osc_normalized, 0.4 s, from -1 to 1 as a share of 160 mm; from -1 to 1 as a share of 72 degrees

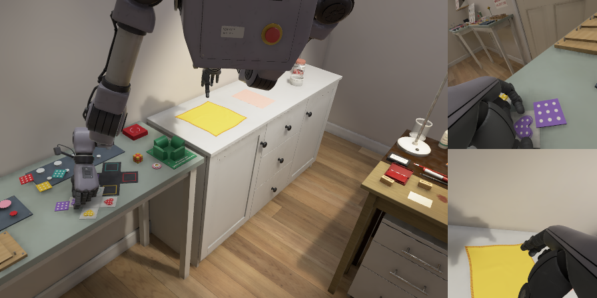R 623 -14 195, 0 0 -100, 100 0 0, 96, tips 15 -12 123, 26 105 124, 5 106 125, -16 106 122, -40 102 103. L 107 472 0, -6 28 -96, 93 36 5, 21, tips 16 -21 109, 23 -71 110, 5 -43 73, -11 -40 65, -27 -38 59. Base. Camera -855 189 872, 82 -17 -55, -14 -98 10

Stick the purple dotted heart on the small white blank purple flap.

[0.000, 0.000, 0.000, 0.000, 0.000, 0.000, -1.00, 0.000, 0.000, 0.000, 0.000, 0.000, 0.000, 0.000, 0.000, 0.000, 0.000, 0.000, 0.000, 0.000, 0.000, 0.000, 0.001, -0.001, 0.030, 0.000, 0.000, 0.000, 0.56, 0.000, 0.000, 0.000, 0.000, 0.000, 0.000, 0.000, 0.000, 0.000, 0.000, 0.000, 0.000, 0.000, 0.000, 0.000, 0.000, 0.000, 0.000]
